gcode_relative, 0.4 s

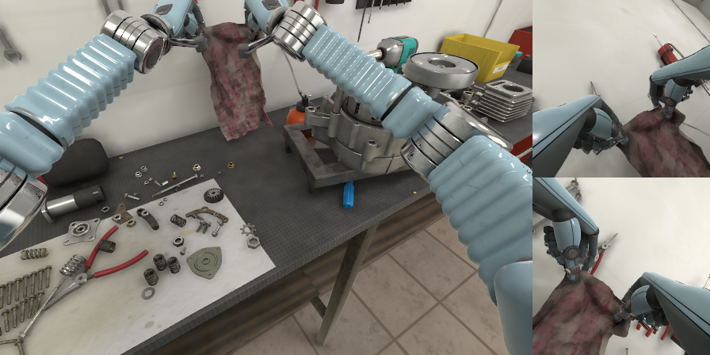R 818 -222 1187, 60 -2 -80, 80 2 60, 0, tips 17 83 125, 18 94 128, 7 70 80, -10 65 58, -22 62 51. L 819 -106 1190, 46 -42 -78, -78 23 -59, 0, tips 17 -82 125, 17 -97 128, 6 -58 80, -9 -58 63, -21 -61 52. Head -19 41. Camera 126 -27 1357, 71 -24 -66, -32 -95 0

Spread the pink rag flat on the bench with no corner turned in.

T1 G91 G1 X0.1 Y-0.3 Z0.7
T2 G91 G1 X0.0 Y0.1 Z0.0
